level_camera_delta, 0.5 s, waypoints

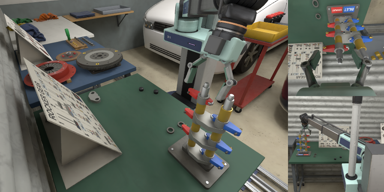R 150 240 346, -28 94 -20, 59 0 -80, 86. Camera 1264, -1 60 80, 100 2 0

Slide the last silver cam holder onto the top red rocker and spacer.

R464451558502526496500
